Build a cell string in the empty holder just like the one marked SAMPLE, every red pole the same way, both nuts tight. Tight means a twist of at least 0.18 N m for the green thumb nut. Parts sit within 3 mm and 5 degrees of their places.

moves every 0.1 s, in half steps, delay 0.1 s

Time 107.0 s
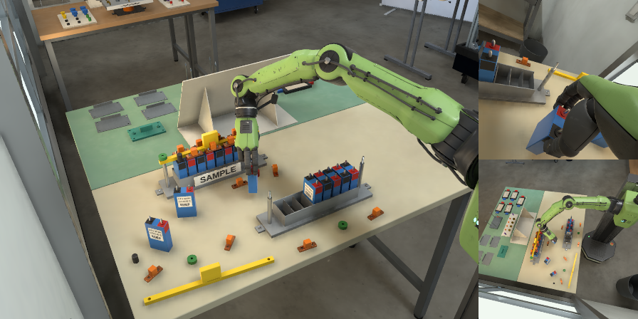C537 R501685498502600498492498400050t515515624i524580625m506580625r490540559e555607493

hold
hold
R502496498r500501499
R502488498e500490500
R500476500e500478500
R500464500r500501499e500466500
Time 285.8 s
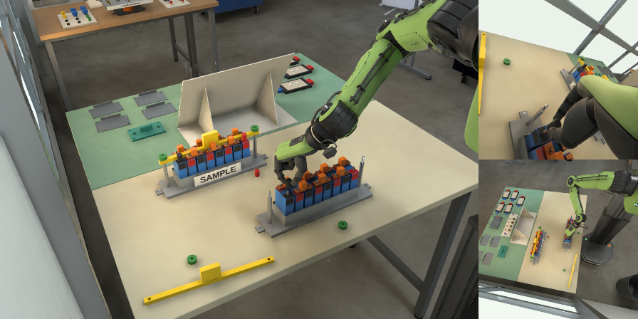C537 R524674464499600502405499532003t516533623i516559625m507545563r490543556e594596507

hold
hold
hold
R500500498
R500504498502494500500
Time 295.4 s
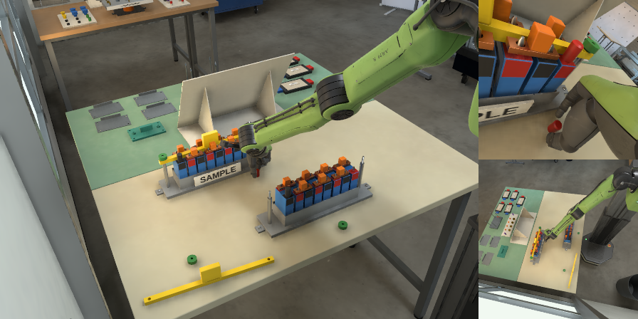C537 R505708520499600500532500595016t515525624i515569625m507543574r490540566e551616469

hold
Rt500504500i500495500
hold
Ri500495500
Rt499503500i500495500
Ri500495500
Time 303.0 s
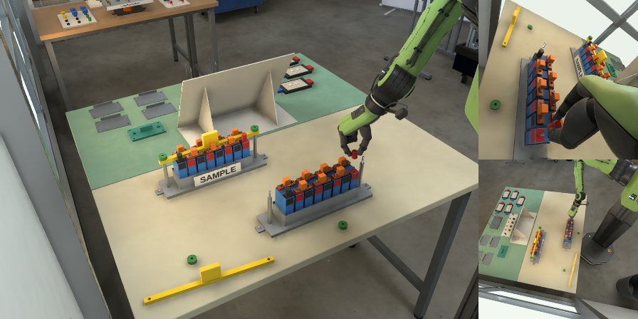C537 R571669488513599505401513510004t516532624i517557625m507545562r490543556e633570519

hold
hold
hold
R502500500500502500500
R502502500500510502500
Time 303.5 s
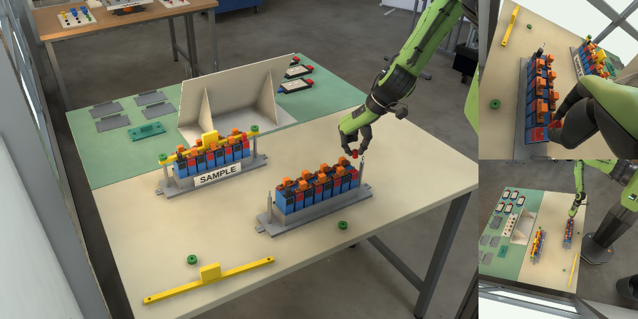C537 R571669488514599505401513510004t516532624i517557625m507545562r490543556e632570520

R500504500503520506500
R502508500503520506500
R504512500500516504500
R504512498498510502500
R504508496498506502500
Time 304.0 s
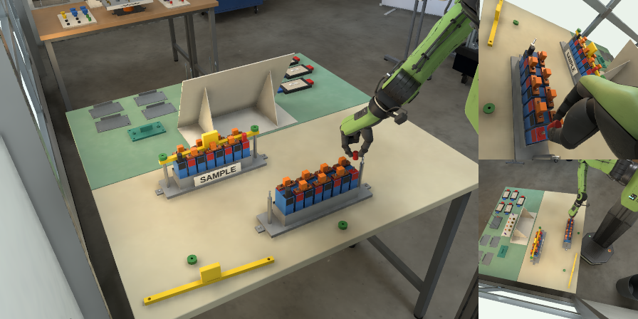C537 R572671488511599504403510524004t516532624i517557625m507545562r490543556e642579514

R501504494498506500500
R501502494
R502502496498490500500
R500502500496474500500
R500504502496476500500
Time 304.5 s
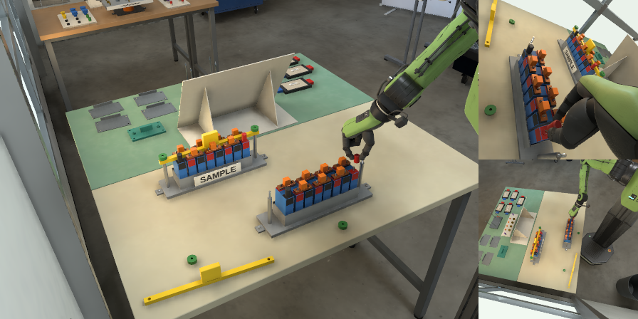C537 R572672487510599502404509525004t516532624i517557625m507545562r490543556e645581512

R498504502
R500502502502504500500
R500502502504512502500
R498502502502496502500
R498504502500476500500t500513496
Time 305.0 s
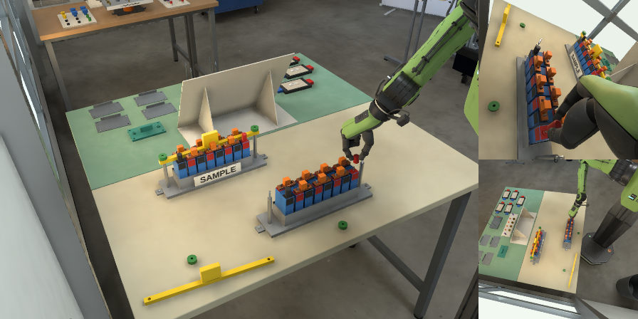C537 R572673487510600502402509518004t516532624i517557625m507545562r490543556e644580513

R496506504500464500500
R496506502498462502500
R500504500496462502500
R504502500496462502500
R504502500498464502500
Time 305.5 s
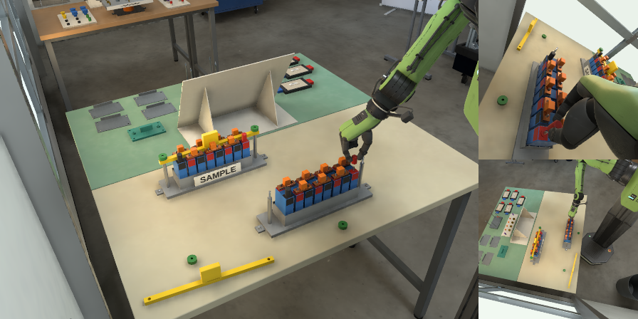C537 R571674488507600504401508489004t515533624i517557625m507545562r490543556e637573517

R502502500496464502500
R502504500496466504500
R502504500497474506500
R502504500499490506500t502513496
R502502498498504502500
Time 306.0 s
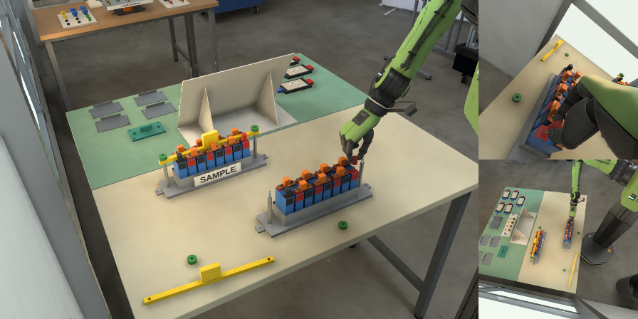C537 R572675488502600503409503459004t515533624i517557625m507545562r490543556e631568520

R502500498500508500500
hold
hold
hold
R500502502500502502500
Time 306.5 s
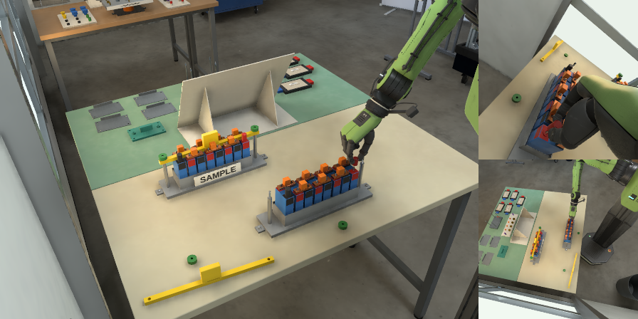C537 R572675488502600503408502461004t515533624i517557625m507545562r490543556e633570519

R502504502500504504500
R502506502500510504500
R500508500500518502500
R500510500500524502500
R500510500500526502500
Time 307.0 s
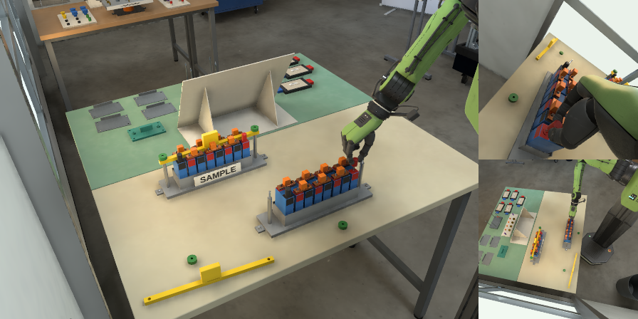C537 R572677488500600503405500468004t515533624i517557625m507545562r490543556e638573517

R500512500500524502500
R500512498500522502500
R500512500500520502500t503513496
R500510500500516500500
R500508500500510500500
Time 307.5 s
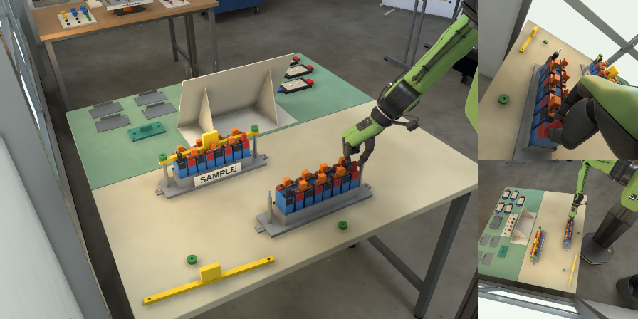C537 R572680488498600503401499489004t516533624i517558625m507545562r490543556e648582510

hold
hold
hold
Rt501507498i501493498
Rt500501500i500499500
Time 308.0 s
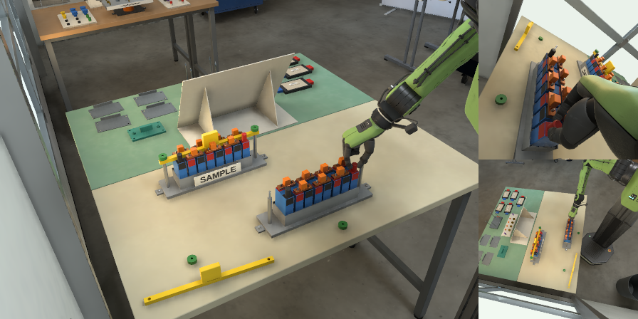C537 R572681488498600503400499494004t516533624i517558625m507545562r490543556e649585508

Rt500499500i500501500
Rt500497500i500502500
Rt500496500i500503500
Rt500493500i499509499m500500502r500499502
Rt500485501i499517500m500499505r500498506
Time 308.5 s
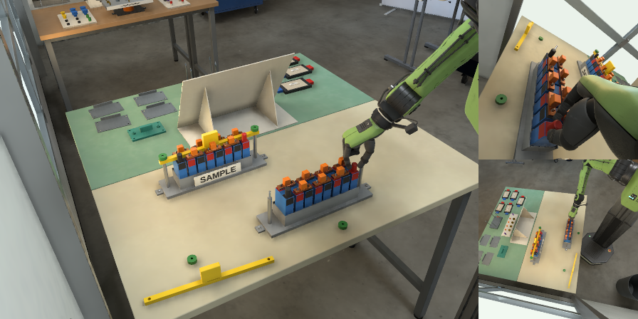C537 R572681488498600503400499494008t516529624i517561626m507545562r490543556e649585508

Rt499478501i499523500m500499506r500497507
Rt499484500m499500506r500498506
Ri500511499m499500506r500499504
Rm500500505
Ri500501500r500500502
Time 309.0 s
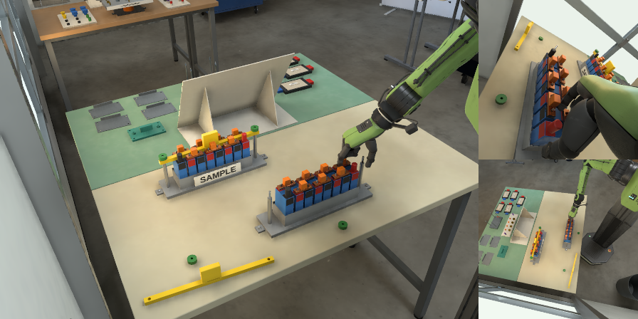C537 R573681488498600503400499494042t515508624i515586625m506544571r490540564e649585508

hold
hold
R498496500
R498490500500500496500
R498480500499500492500
R498468500503500486500
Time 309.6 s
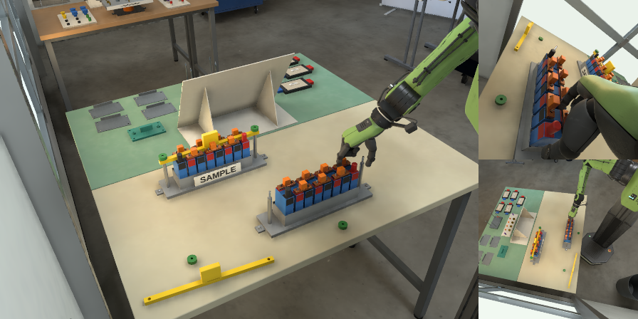C537 R572680488499600503400500494044t515507624i515587625m507544574r490540566e648583509

R491458489509502485500
R479452472514508495500
R470454459515510507500
R465462449513510515500
R461472443512508517500
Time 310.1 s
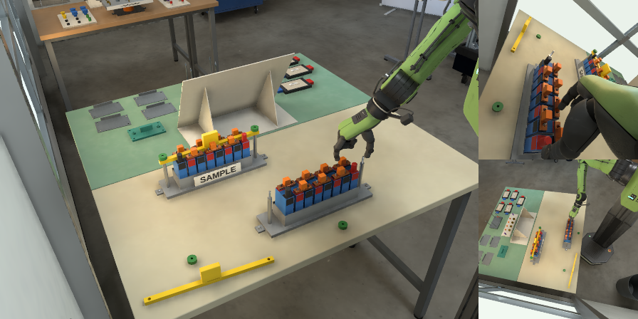C537 R568669484505599510400506499044t515507624i515587625m507544574r490540566e643580513

R451476442509506515500
R439476443507506513500
R429476444505506510500
R422474443505502506500
R416472441
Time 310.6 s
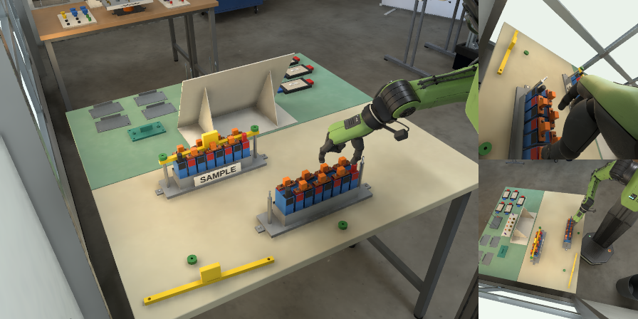C537 R554662469494598518400493506044t515507624i515587625m507544574r490540566e652614481

R413468444498496500500
R413468446496494498500
R413466448494492497500
R411462450494490497500
R411458450494488497500
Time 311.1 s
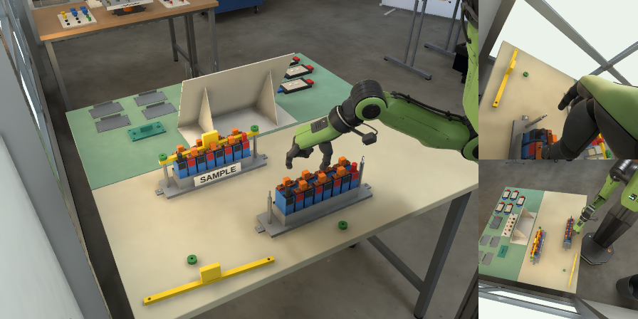C537 R531654454493598516400493502044t515507624i515587625m507544574r490540566e625636449

R411458450494486497500
R413456452492486497500
R415454451492486497500
R417452451494484497500
R417450451494484497500
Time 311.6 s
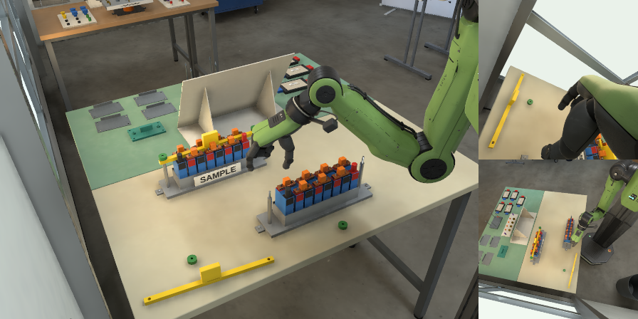C537 R507642441495600509401496489044t515507624i515587625m507544574r490540566e592636435

R417448449494484497500
R419446447494484497500
R421446447496484498500
R423446447496486498500
R429448450496486498500
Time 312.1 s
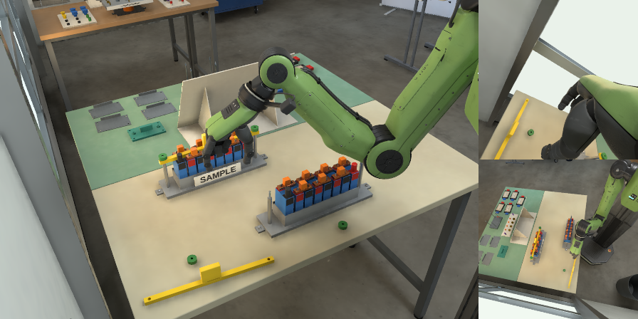C537 R485628427498600503403499474044t515507624i515587625m507544574r490540566e565624428

R444456457498488498500
R463470467498492498500
R482486484
R498496496
hold
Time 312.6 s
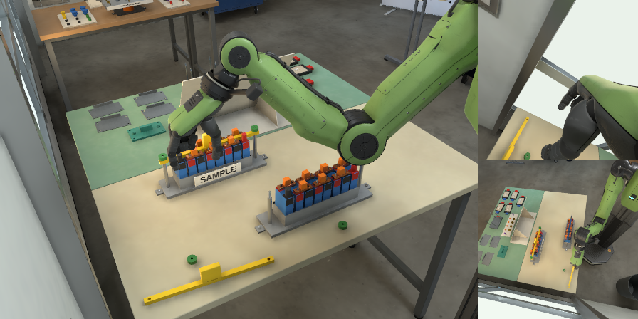C537 R472619417501600502406501466044t515507624i515587625m507544574r490540566e552613424

hold
hold
hold
R500504500
R500510500e500512500
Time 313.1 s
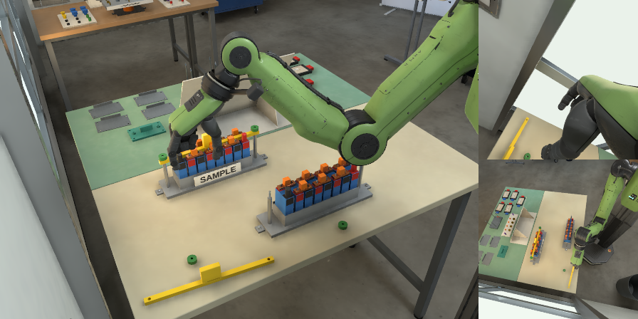C537 R473619417500600501406501466044t515507624i515587625m507544574r490540566e552613424

R500518500e498520500
R500526500e498528500
R498534500e498534500
R500542500e500542500
R500548500e502546500
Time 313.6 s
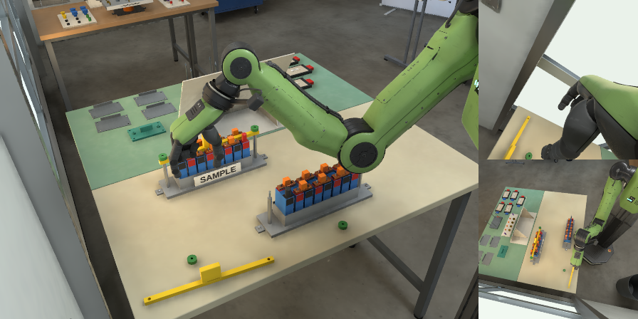C537 R473625417500600501406500466044t515507624i515587625m507544574r490540566e552619424

R500554500e506548499
R500550500e504546500
R500542500e500542500
R500542500e500542500
R500540500e500542500
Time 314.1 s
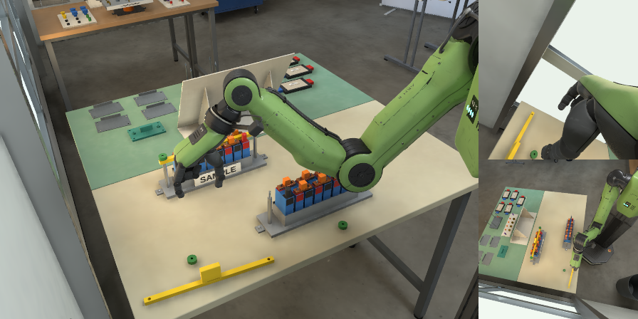C537 R473638417500600501406500466044t515507624i515587625m507544574r490540566e553632424

R500542500e500542500
R500542500e500542500
R500540500e500542500
R500542500e500542500
R500540500e500542500
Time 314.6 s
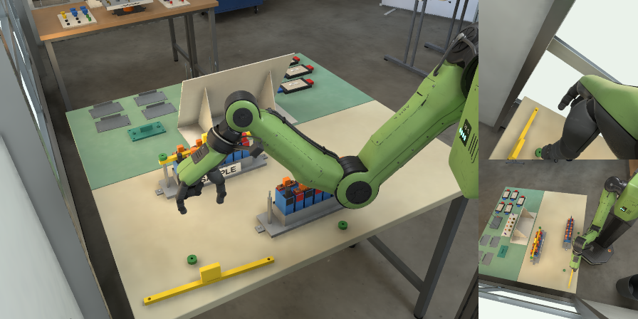C537 R473649417500600501406501466044t515507624i515587625m507544574r490540566e553643424

R500544500e500544500
R500544500e500544500
R500542500e500544500
R500542500e500542500
R500540500e500542500
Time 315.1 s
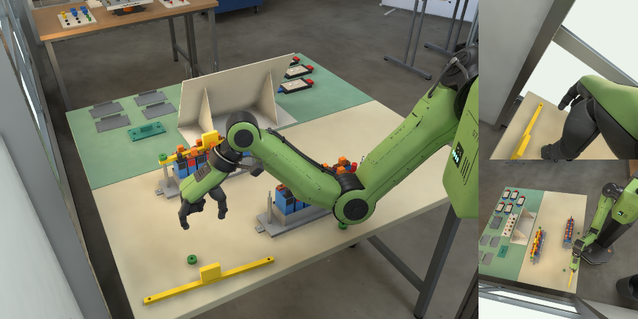C537 R473661417500600501406501466044t515507624i515587625m507544574r490540566e553655424

R500542500e500542500
R500542500e500542500
R500542500e500542500
R500542500e500542500
R500542500e500542500
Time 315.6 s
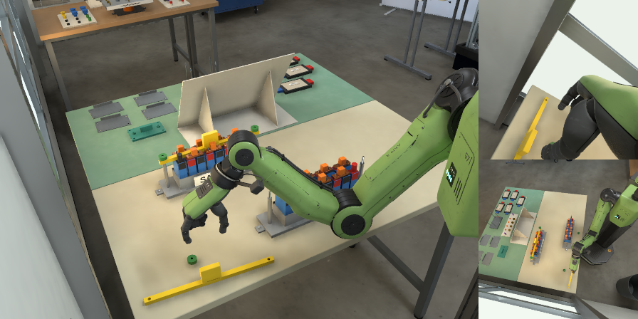C537 R473672417500600501406500466044t515507624i515587625m507544574r490540566e553666424

R500540500e500542500
R500542500e500542500
R500540500e500542500
R500542500e500542500
R500542500e500542500
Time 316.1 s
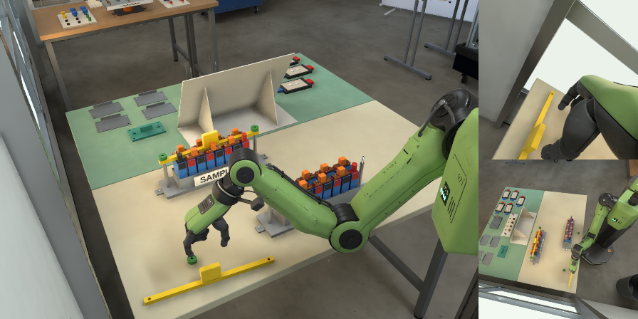C537 R473684417500600501406500466044t515507624i515587625m507544574r490540566e553678424

R500538500e498540500
R500530500e496538500
R500522500e496528500
R500514500e498516500
hold
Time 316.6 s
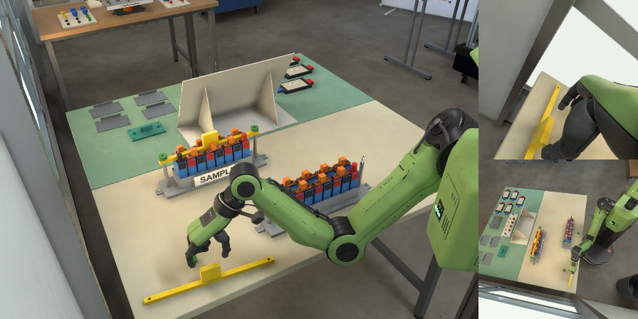C537 R473693417500600501406501466044t515507624i515587625m507544574r490540566e552688424

hold
hold
hold
hold
R502522500
R504542498
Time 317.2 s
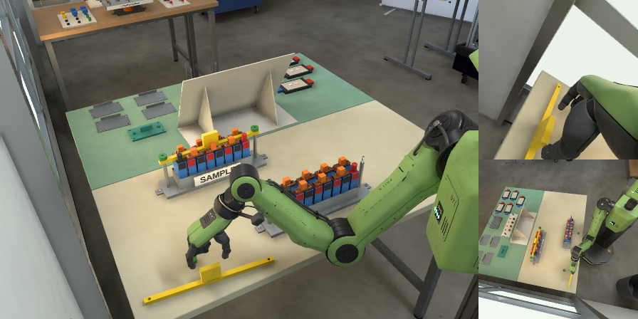C537 R473694417500600501406500466044t515507624i515587625m507544574r490540566e552688424

R504540500500498500500
R500526500
R500514500
R500506500500500500500
hold
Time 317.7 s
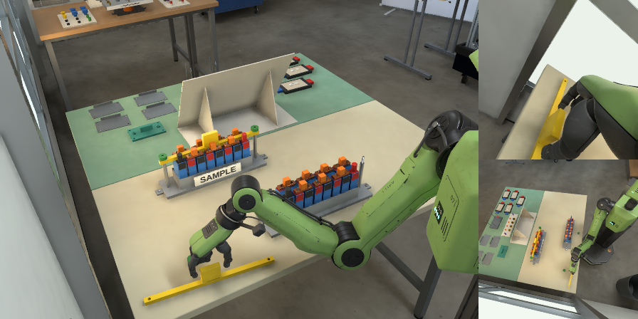C537 R473701417500600502406501465044t515507624i515587625m507544574r490540566e556691423

hold
Rt500505500i500495500
hold
Rt500505500i500495500
Rt500504500i500495500
Rt500504500i500495500
Rt500504500i499495500
